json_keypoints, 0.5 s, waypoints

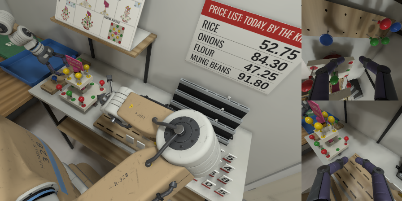R 412 4 1071, 45 62 -64, 81 -59 0, 17, tips 0 -17 146, 0 17 146. L 418 383 967, 42 -29 -86, 87 40 29, 36, tips 0 27 146, 0 -26 147. Base. Camera 118 -365 1617, 55 32 -77, 62 -78 12
{"right": {"points": [357.9, -70.8, 1147.6, 397.2, 14.5, 1070.7, 427.1, -7.4, 1070.6], "thumb": [0.0, -17.0, 145.7], "index": [0.0, 16.6, 146.4]}, "left": {"points": [367.0, 416.9, 1070.3, 442.0, 393.8, 975.2, 393.1, 371.3, 958.8], "thumb": [0.0, 26.7, 146.4], "index": [0.0, -26.1, 146.8]}, "base": [0.0, 0.0, 0.000]}

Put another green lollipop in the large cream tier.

{"right": {"points": [358.0, -70.9, 1147.6, 397.1, 14.5, 1070.7, 427.3, -7.5, 1070.6], "thumb": [0.0, -17.2, 145.3], "index": [0.0, 16.8, 146.5]}, "left": {"points": [437.3, 396.1, 1052.8, 512.0, 427.8, 959.9, 463.8, 414.1, 933.7], "thumb": [0.0, 26.8, 146.3], "index": [0.0, -26.4, 146.9]}}
